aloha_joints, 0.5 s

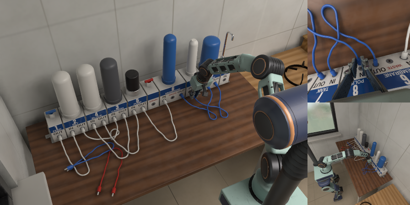R joints 25 59 31 80 -44 33 22, 700 -61 53, 31 0 -95, -2 100 0, 15. Torso joints 406. Base. Camera -316 605 1298, 62 -26 -74, -39 -92 -1
[0.439, 1.033, 0.542, 1.397, -0.764, 0.580, 0.378, 0.11, 0.406, 0.000, 0.000, 0.000]

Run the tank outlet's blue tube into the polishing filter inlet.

[0.433, 1.047, 0.548, 1.363, -0.757, 0.600, 0.365, 0.00, 0.406, 0.000, 0.000, 0.000]
